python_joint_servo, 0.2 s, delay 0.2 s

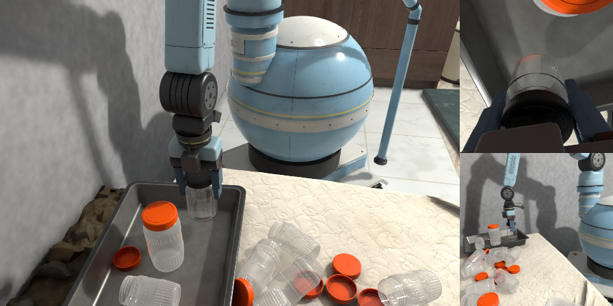R joints -46 55 -2 108 8 16 -9, 588 420 110, 0 1 -100, 72 -70 -1, 63. Camera 833 977 618, -41 -71 -57, -85 52 -4
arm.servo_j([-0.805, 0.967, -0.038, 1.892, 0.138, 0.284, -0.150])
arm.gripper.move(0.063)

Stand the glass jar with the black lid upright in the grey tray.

arm.servo_j([-0.799, 1.039, -0.031, 1.861, 0.137, 0.239, -0.151])
arm.gripper.move(0.053)
